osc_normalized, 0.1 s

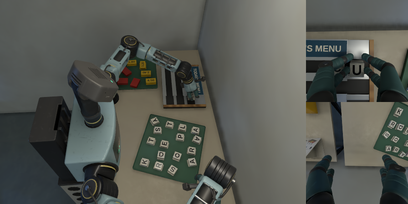R 427 -262 302, 0 0 -100, 0 100 0, 112, tips 19 -66 131, 19 66 131, -19 66 131, -19 -66 131. L 538 369 62, 37 -3 -93, -6 -100 1, 17, tips 19 18 129, 19 -15 128, -19 -24 131, -19 24 131. Base. Camera 225 -491 1162, 5 60 -80, 100 -8 0

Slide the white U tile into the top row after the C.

[0.000, 0.000, 0.000, 0.000, 0.000, 0.000, -1.00, 0.000, 0.000, 0.000, 0.000, 0.000, 0.000, 0.000, 0.000, 0.000, 0.000, 0.000, 0.000, 0.000, 0.003, -0.030, 0.000, 0.000, 0.000, 0.71, 0.000, 0.000, 0.000, 0.000, 0.000, 0.000, 0.000, 0.000, 0.000, 0.000, 0.000, 0.000, 0.000, 0.000, 0.000]
